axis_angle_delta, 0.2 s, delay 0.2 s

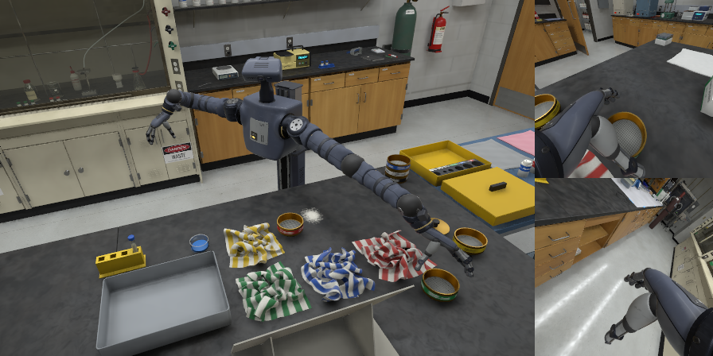R 440 -370 182, 0 0 -100, 96 -27 0, 96, tips 15 -12 123, 21 106 124, 4 106 125, -13 107 122, -28 104 102. L 332 979 81, 49 30 -82, 52 -86 0, 96, tips 15 26 115, 21 -120 116, 4 -121 117, -13 -121 112, -28 -116 93. Base. Camera 1204 1127 899, -60 -60 -52, -68 73 -5

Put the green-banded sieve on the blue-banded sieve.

right position: -0.1 0.0 0.0
left position: -0.1 0.0 -0.2; rotation: 0.64 -0.54 0.54 0.2; thumb: 0.0 -0.1 0.1; index: 0.0 0.0 0.0; middle: 0.0 0.0 0.0; ring: 0.0 -0.1 0.0; little: 0.0 -0.1 -0.1
base: 0.0 0.0 0.0
